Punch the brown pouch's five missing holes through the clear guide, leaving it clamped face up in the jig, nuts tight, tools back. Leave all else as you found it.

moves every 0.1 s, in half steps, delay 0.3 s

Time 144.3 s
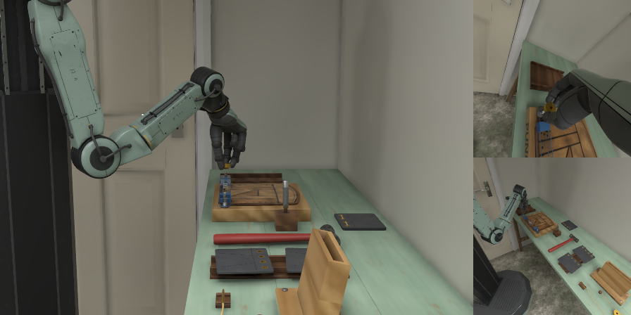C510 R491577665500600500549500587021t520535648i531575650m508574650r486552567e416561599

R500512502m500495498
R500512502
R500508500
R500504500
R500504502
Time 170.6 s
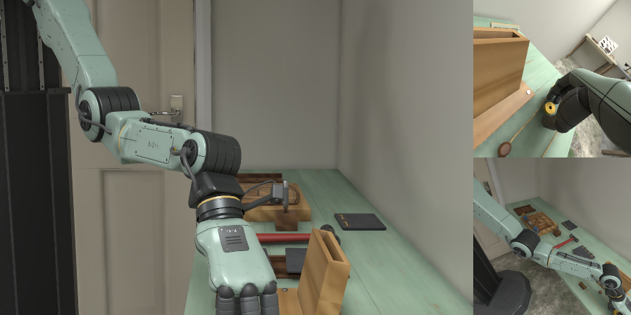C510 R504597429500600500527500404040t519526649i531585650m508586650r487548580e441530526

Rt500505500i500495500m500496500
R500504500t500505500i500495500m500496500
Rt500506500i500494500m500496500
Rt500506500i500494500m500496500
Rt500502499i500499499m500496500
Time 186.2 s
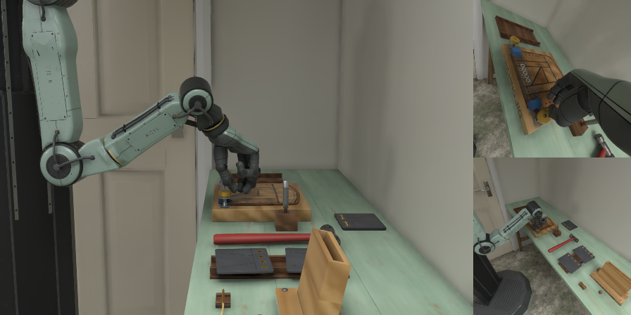C510 R498582603501600500576499565012t517555641i531586650m508585649r487548579e401564587

R511500521t512449505
R524508498t516456503
R526510474t518463501
R515514455t514470500
R491514447t508474500
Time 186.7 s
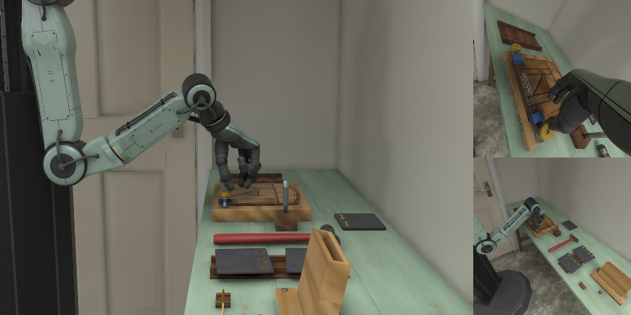C510 R500580611501600500575499567041t510526647i531586650m508585649r487548579e403564588

R467516448t499474500
R450516463t495470500
R441516484t495462501
R446518504t492459502
R466522528t495472500
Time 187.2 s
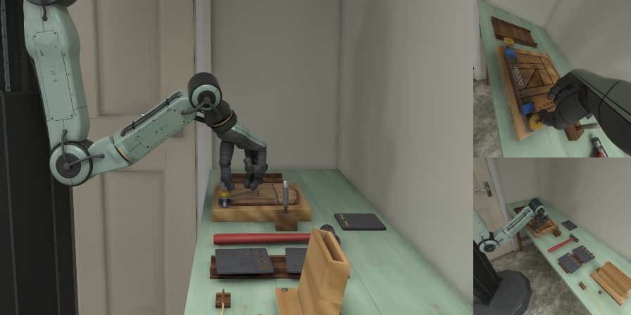C510 R501580603501600500576499565030t532537646i531586650m508585649r487548579e407563587

R497504540t493515501
R521500539t496526501
R536500524t498524501
R542498501t500513499
R538498476t498509499
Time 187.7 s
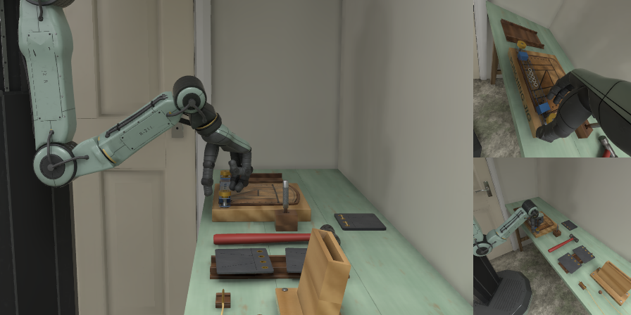C510 R494582608500600500575500566059t520508649i531586650m508585649r487548579e397564588

R529500458t492509499
R511500451t489509499
R491500449t481507499
R473500458t476501500
R458500469t471492502
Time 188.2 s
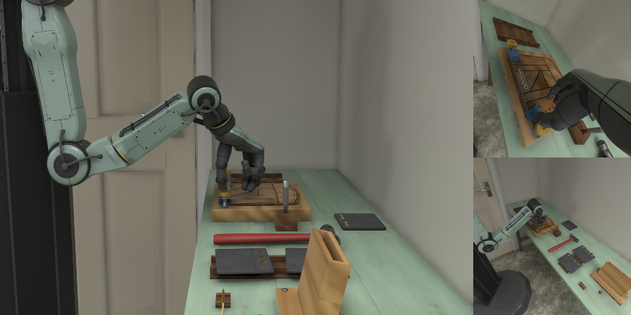C510 R501582607499600500576501565041t541526648i531586650m508585649r487548579e406563587

R459500477t469483504
R479504483t469477504
Rt471485499
Rt497496500
R500500504t510502501
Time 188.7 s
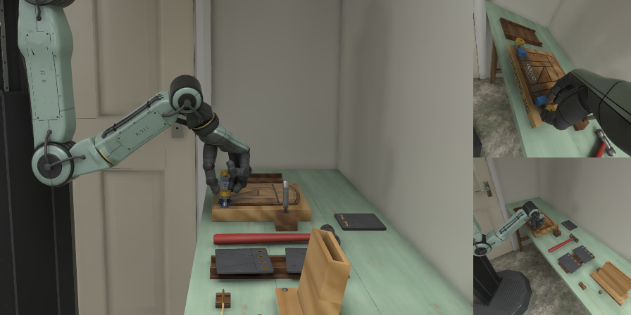C510 R492581601500600500576500565035t519532648i531586650m508585649r487548579e397564588

R497496518t515503502
R502494538
R513496547t504501500
R527498540
R539500523t501504500
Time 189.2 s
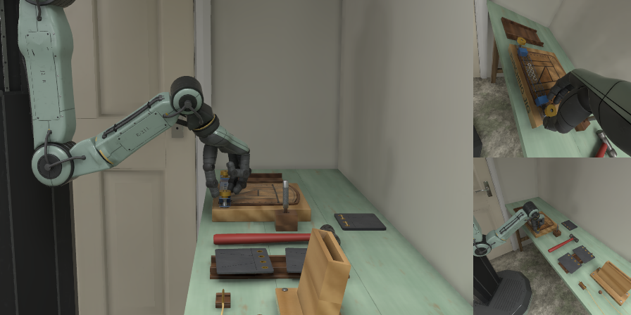C510 R492582603500600500575500566041t517526649i531586650m508585649r487548579e397564588

R544500501t499506499
R539500479t497506499
R527500458t492505499
R507500450
R479502455t491496500
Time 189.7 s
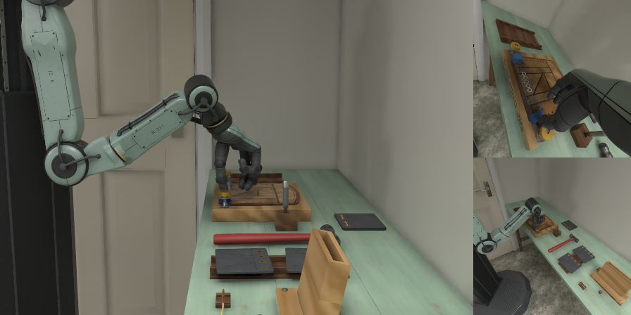C510 R500582610499600500575501566041t528526649i531586650m508585649r487548579e404564588

R460500469t490488502
R451498489t489479504
R453496509t492468506
R460496525t497459508
R476494532t503453508
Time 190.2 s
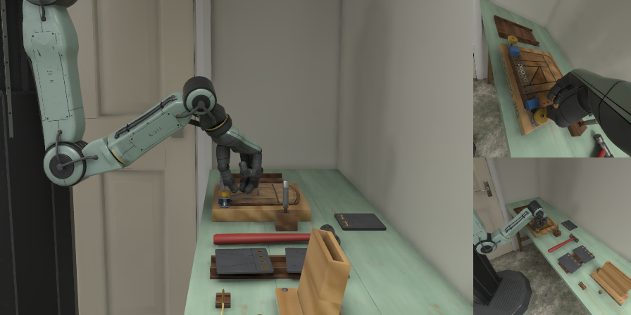C510 R499582602501600500576499565014t518553642i531586650m508585649r487548579e403564587

R494494534t509450507
R509496521t515451506
R520498501t521457504
R517498479t525463503
R507502458t527469501
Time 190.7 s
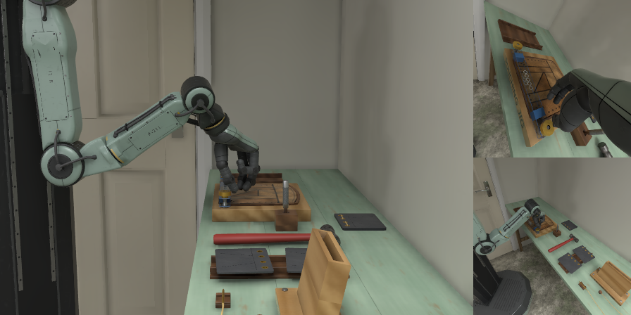C510 R499582610501600500574499567032t499535644i531586650m508585649r487548579e401564588

R487504451t522472500
R465504454t515471499
R446504466t509465499
R435504486t505458501
R433502506
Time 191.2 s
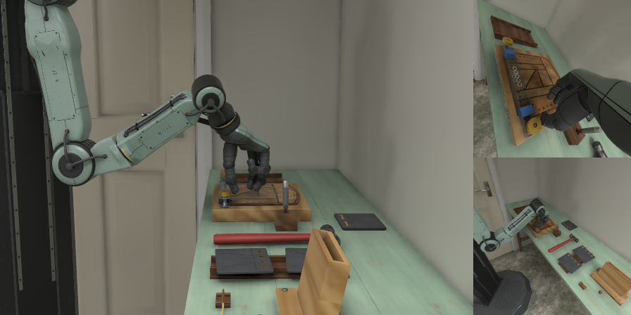C510 R504581604501600501575499566033t526533648i531586650m508585649r487548579e408563587

R442500524t510448504
R460500533t516446504
R480500535t520446504
R497500522t526451503
R510502503
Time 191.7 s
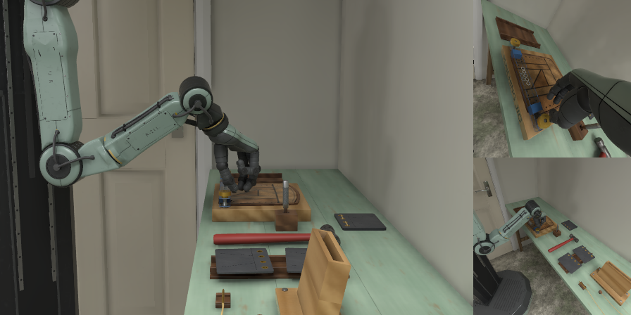C510 R498582606503600500575498566022t508545644i531586650m508585649r487548579e400564587

R513504479t520465499
R509508454t511473498
R500506446t500485499
R483504453t496497500
R462504471t496509501
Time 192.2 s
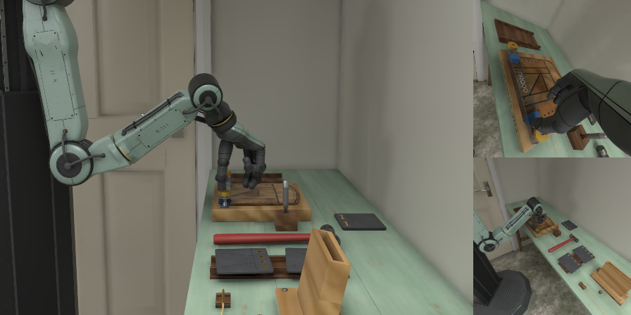C510 R502581609500600500575500566059t540508648i531586650m508585649r487548579e406563588

R447504490t487522502
R454502501t486523501
R478500501t486519500
hold
hold
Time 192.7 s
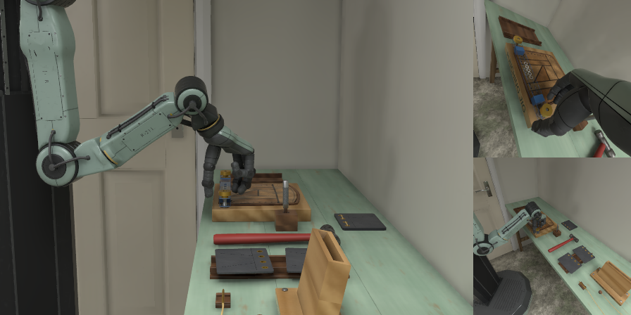C510 R495582601500600500575500566060t534507649i531586650m508585649r487548579e399564587

hold
R502498524t499501500
R507496547
R519496547
R532498534
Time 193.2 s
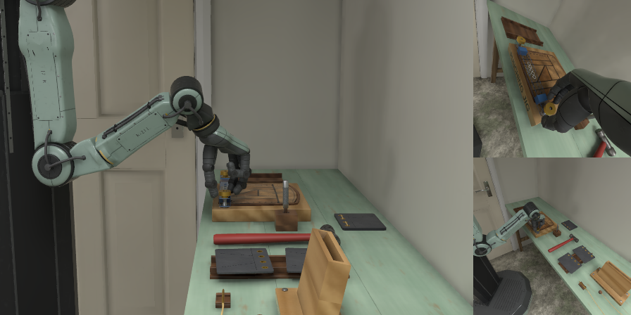C510 R492582601500600500575500566041t520526649i531586650m508585649r487548579e397564588

R543500511
R547500489t497505499
R534500466t493505499
R517500453t490501500
R491500453t491496500
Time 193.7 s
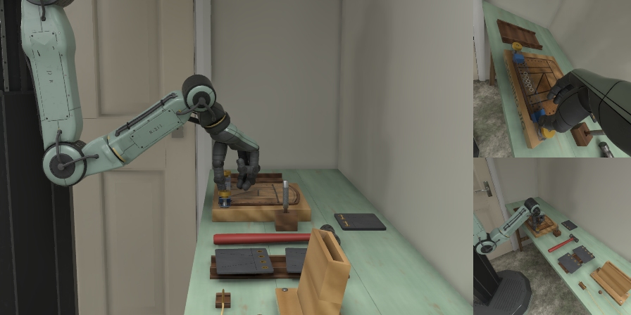C510 R499581610499600500575501566041t527526649i531586650m508585649r487548579e403564588

R468500464t494492501
R457500485t498493501
R455500509t501493501
R470500530t503496501
R487500541t504498500
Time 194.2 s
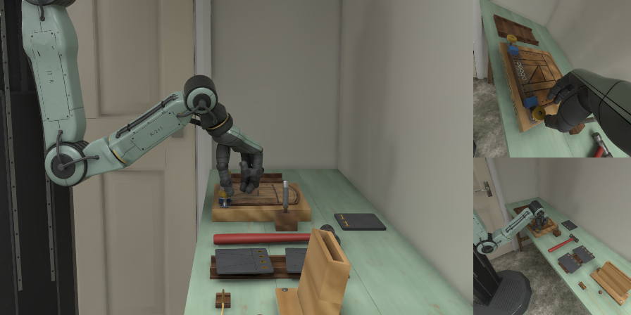C510 R498581600500600500575500566038t515529648i531586650m508585649r487548579e404564587

R511500541t504502500
R532500532t504504500
R543500511t502506500
R547500489t498509499
R536500466t494508499
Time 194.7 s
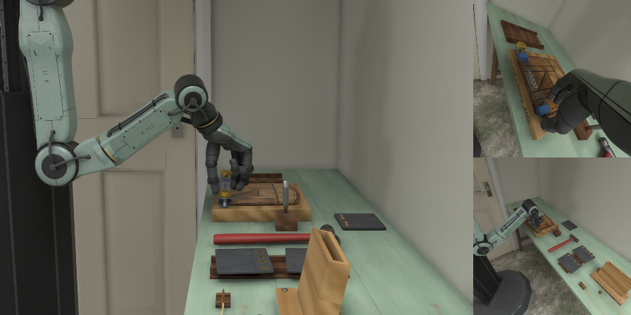C510 R495581609500600500575500566047t520520649i531586650m508585649r487548579e398564588

R519500451t490506499
R495500450t488499500
R471502460t489493500
R455500479t487484502
R450504503t491480503
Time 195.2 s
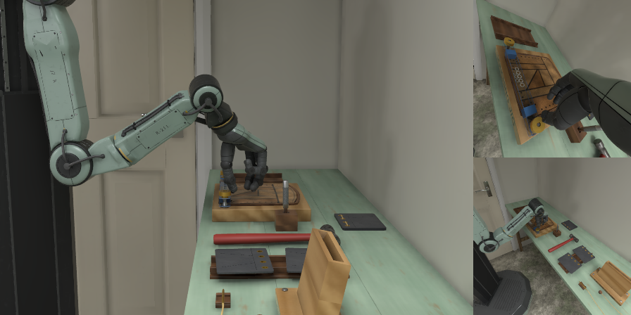C510 R502581604500600500576500565028t525539647i531586650m508585649r487548579e407563587

R464506526t498482503
R485506541t503487502
R509502541t506494502
R530500532t507500501
R543500511t505506500
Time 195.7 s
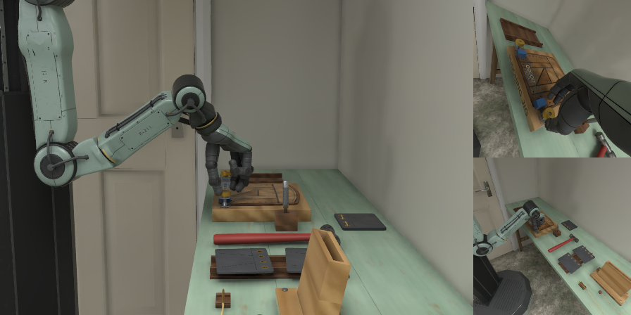C510 R493581604500600500575500566045t511521648i531586650m508585649r487548579e398564588

R547500491t502514500
R538500472t498523499
R527500460t493529499
R507502454t486533498
R487502459t481534497
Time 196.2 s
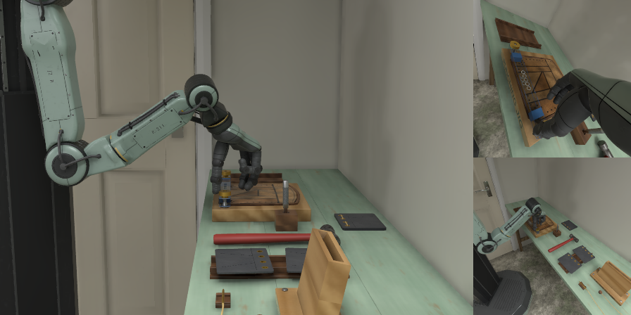C510 R500581608498600500576501565065t531502649i531586650m508585649r487548579e405563588

R468510474t477531496
R456518491t482520495
R472516498t483511496
R492512499t488502499
Rt491496501
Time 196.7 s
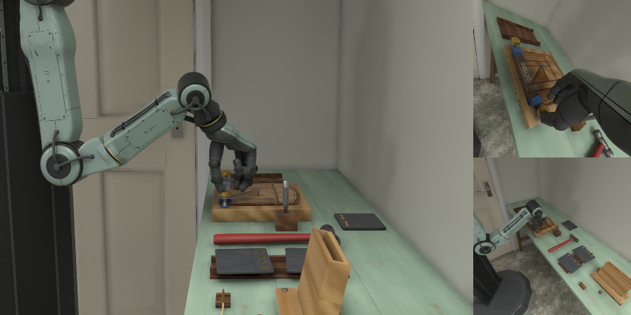C510 R496580601499600500576501565033t528533647i531586650m508585649r487548579e402564587

R504510496t493492502
Rt494489503
R506510496t495486504
R508508499t495483504
R506496496t496481504
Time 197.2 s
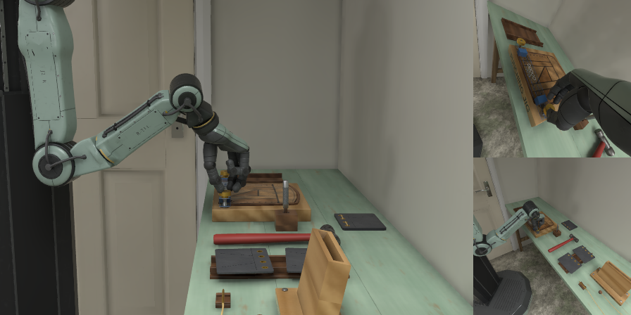C510 R492581601500600500575500566024t516543644i531586650m508585649r487548579e398564588

R502484494t497481503
R496484494t503492501
R494492496t506501500
R496498498t506504500
R498500498
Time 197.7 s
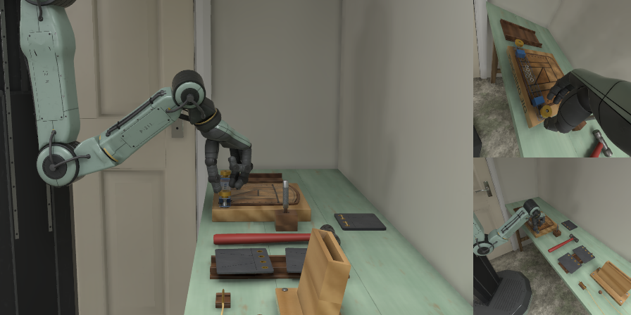C510 R493578601500600500575500566044t513523649i531586650m508585649r487548579e400564587

hold
hold
R500518500t500503500i500498500m500499501
R498534500t501506499i500497500m500499500
R498524500t501517496i499492498m500493498r500500498
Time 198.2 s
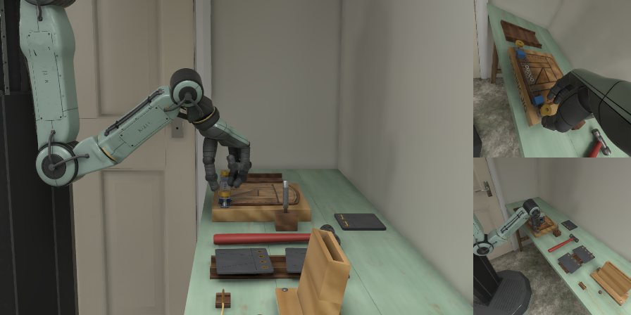C510 R492578600500600500575500566041t519526649i531586650m508585649r487548579e399564587

Rt500503500i500497500m500497500r500500501
Rt500501501i500496501m500496501r500500501
Rt500495501i500498501m500497501
Ri500495500m500495500
Rt500497500i500493500m500495500
